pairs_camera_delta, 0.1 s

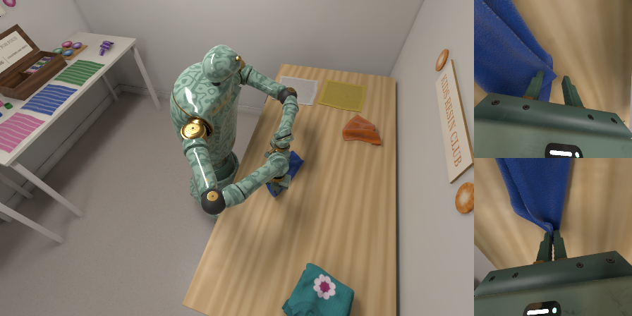R 177 148 1175, 8 60 80, 94 22 -26, 6. L 206 -2 1318, 0 44 90, -44 -81 40, 38. Base. Camera 1894, -8 -60 -80

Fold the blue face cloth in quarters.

R: position x=+0 y=+0 z=+0 grip=+2 | L: position x=+1 y=+2 z=+2 | base forward=+0 left=+0 turn_left=+0.0
